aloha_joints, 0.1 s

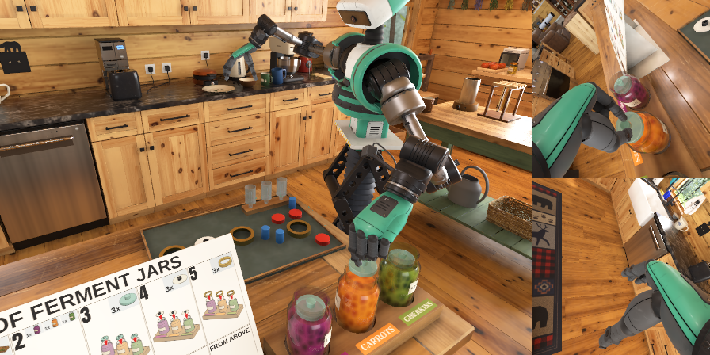R joints 93 64 -72 121 -110 89 -121, 433 -215 1273, -1 0 -100, 100 -7 0, 96, tips 15 -12 123, 21 106 124, 4 106 125, -13 107 122, -28 104 102. L joints -28 38 75 99 52 -85 -13, 168 705 1113, 0 0 -100, -82 -57 0, 6, tips 15 -31 124, 16 -58 125, 7 -45 63, -10 -43 56, -22 -42 51. Torso joints 421. Base. Camera 371 1212 1547, -3 -89 -46, -100 3 1
[-0.484, 0.663, 1.311, 1.724, 0.909, -1.486, -0.224, 0.06, 0.015, -0.031, 0.124, 0.016, -0.058, 0.125, 0.007, -0.045, 0.063, -0.010, -0.043, 0.056, -0.022, -0.042, 0.051, 1.624, 1.119, -1.264, 2.117, -1.920, 1.552, -2.116, 1.00, 0.015, -0.012, 0.123, 0.021, 0.106, 0.124, 0.004, 0.106, 0.125, -0.013, 0.107, 0.122, -0.028, 0.104, 0.102, 0.421, 0.000, 0.000, 0.000]

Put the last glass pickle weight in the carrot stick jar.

[-0.483, 0.661, 1.308, 1.723, 0.907, -1.482, -0.224, 0.00, 0.017, -0.045, 0.120, 0.018, -0.044, 0.121, 0.006, -0.045, 0.063, -0.010, -0.043, 0.056, -0.022, -0.042, 0.051, 1.624, 1.119, -1.263, 2.117, -1.920, 1.552, -2.116, 1.00, 0.015, -0.012, 0.123, 0.021, 0.106, 0.124, 0.004, 0.106, 0.125, -0.013, 0.107, 0.122, -0.028, 0.104, 0.102, 0.421, 0.000, 0.000, 0.000]
